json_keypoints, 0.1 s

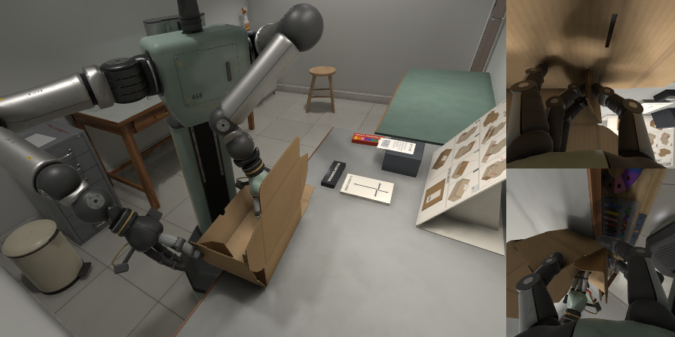R 485 -275 858, 43 57 -70, -67 -32 -67, 104, tips 0 -53 145, 23 20 147, 0 69 147, -23 48 147. L 453 19 815, 36 28 -89, -51 86 7, 0, tips 0 9 141, 23 -71 148, 0 -6 145, -23 2 144. Base. Camera 938 -312 1388, -72 38 -58, 51 85 -9
{"right": {"points": [433.9, -343.6, 942.4, 526.9, -255.4, 899.5, 443.1, -294.8, 816.7], "thumb": [0.0, -53.0, 145.2], "index": [23.0, 19.7, 146.6], "middle": [0.0, 68.9, 147.0], "ring": [-23.0, 47.6, 146.9]}, "left": {"points": [410.0, -14.7, 921.6, 448.0, 27.6, 815.5, 458.1, 10.4, 814.1], "thumb": [0.0, 8.9, 141.0], "index": [23.0, -71.0, 147.9], "middle": [0.0, -6.4, 145.2], "ring": [-23.0, 2.1, 144.0]}, "base": [0.0, 0.0, 0.000]}

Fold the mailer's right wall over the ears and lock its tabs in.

{"right": {"points": [439.2, -314.9, 957.7, 528.1, -231.4, 901.4, 437.9, -270.0, 831.1], "thumb": [0.0, -48.4, 144.6], "index": [23.0, 19.6, 146.6], "middle": [0.0, 68.1, 147.0], "ring": [-23.0, 47.8, 146.9]}, "left": {"points": [412.9, -14.6, 912.0, 448.9, 30.1, 806.1, 459.0, 12.9, 804.2], "thumb": [0.0, -5.3, 133.8], "index": [23.0, -73.0, 147.5], "middle": [0.0, 7.7, 138.9], "ring": [-23.0, 9.3, 140.5]}, "base": [-0.1, 0.0, 0.000]}
